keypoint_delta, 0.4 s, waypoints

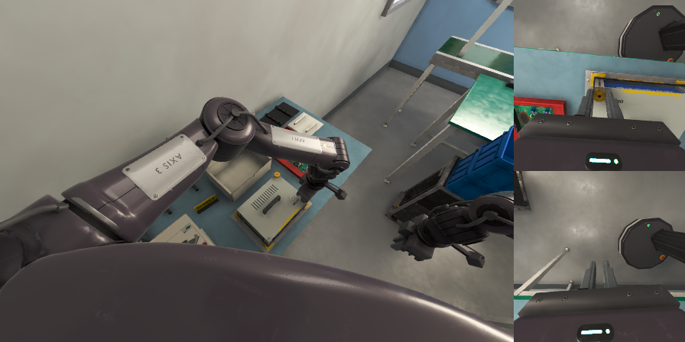R 435 610 112, -1 100 0, -63 -1 -77, 12. L 188 660 292, -1 100 0, -71 0 -71, 23. Base. Head 10 58. Camera 742, 0 85 53, 100 0 0

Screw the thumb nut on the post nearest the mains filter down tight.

R500500500 L500500500484500498519500503 B500500500 E500500
